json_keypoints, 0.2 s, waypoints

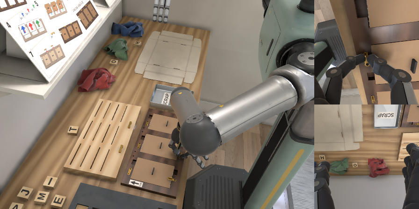R 530 -280 408, 0 0 -100, 0 100 0, 126, tips 0 -75 145, 23 74 147, 0 74 147, -23 74 147. L 358 187 34, -2 0 -100, 96 -29 -2, 1, tips 0 10 145, 23 -102 130, 0 -9 147, -23 -102 129. Base. Camera 414 912 963, 6 -73 -68, -99 -15 8
{"right": {"points": [529.9, -279.9, 527.8, 529.6, -353.0, 407.9, 529.7, -206.9, 407.8], "thumb": [0.0, -75.3, 145.1], "index": [23.0, 73.6, 146.7], "middle": [0.0, 73.6, 146.7], "ring": [-23.0, 73.6, 146.7]}, "left": {"points": [360.6, 186.9, 154.3, 368.0, 184.3, 34.1, 347.8, 190.4, 34.6], "thumb": [0.0, 10.1, 145.0], "index": [23.0, -102.0, 129.7], "middle": [0.0, -8.7, 146.9], "ring": [-23.0, -102.3, 129.1]}, "base": [0.0, 0.0, 0.000]}

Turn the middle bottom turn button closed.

{"right": {"points": [530.1, -279.1, 528.1, 529.9, -352.3, 408.1, 530.0, -206.2, 408.0]}, "left": {"points": [365.5, 185.2, 152.7, 371.3, 180.5, 32.5, 354.6, 192.5, 32.9], "thumb": [0.0, -11.9, 132.0], "index": [23.0, -95.9, 134.7], "middle": [0.0, 24.3, 124.9], "ring": [-23.0, -96.3, 134.1]}, "base": [0.5, 0.5, 0.000]}
